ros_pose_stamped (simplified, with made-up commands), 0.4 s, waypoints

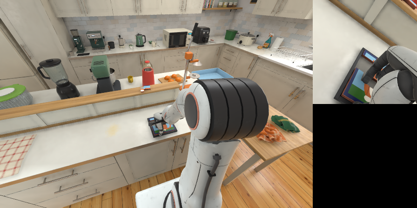R 517 -41 33, -7 3 -100, 100 0 -7, 30, tips 22 31 176, 22 101 178, 9 64 89, -14 61 79, -31 60 72. Base. Head -17 41. Camera 21 131 742, 72 -22 -66, -30 -95 0
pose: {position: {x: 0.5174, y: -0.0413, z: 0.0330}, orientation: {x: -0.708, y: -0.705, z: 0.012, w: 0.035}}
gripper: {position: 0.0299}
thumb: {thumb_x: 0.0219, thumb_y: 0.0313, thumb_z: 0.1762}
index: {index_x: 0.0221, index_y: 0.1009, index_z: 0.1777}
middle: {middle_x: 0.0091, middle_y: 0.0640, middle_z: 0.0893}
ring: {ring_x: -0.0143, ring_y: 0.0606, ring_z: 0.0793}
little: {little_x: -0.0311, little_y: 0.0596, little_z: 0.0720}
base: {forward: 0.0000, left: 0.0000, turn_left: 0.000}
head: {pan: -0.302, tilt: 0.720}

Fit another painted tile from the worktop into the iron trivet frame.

pose: {position: {x: 0.5173, y: -0.0412, z: 0.0333}, orientation: {x: -0.708, y: -0.705, z: 0.012, w: 0.035}}
gripper: {position: 0.0325}
thumb: {thumb_x: 0.0217, thumb_y: 0.0288, thumb_z: 0.1764}
index: {index_x: 0.0220, index_y: 0.1020, index_z: 0.1777}
middle: {middle_x: 0.0091, middle_y: 0.0641, middle_z: 0.0894}
ring: {ring_x: -0.0148, ring_y: 0.0604, ring_z: 0.0796}
little: {little_x: -0.0302, little_y: 0.0590, little_z: 0.0729}
base: {forward: 0.0000, left: -0.0001, turn_left: 0.000}
head: {pan: -0.303, tilt: 0.719}
